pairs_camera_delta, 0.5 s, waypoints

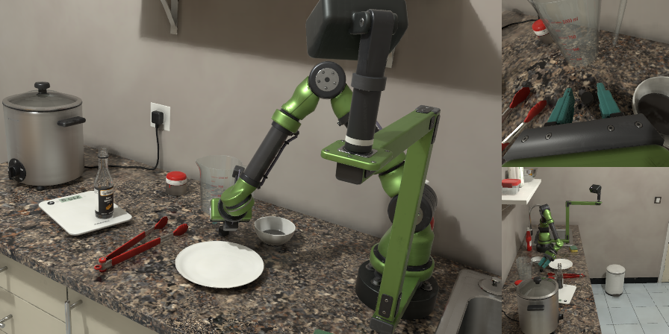R -64 130 1295, -17 28 95, 99 2 17, 44. Camera 625, 8 -93 -35

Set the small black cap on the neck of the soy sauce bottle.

position x=-3 y=+23 z=+18 rotation rx=-0.1 ry=+0.0 rz=+0.0 grip=-4
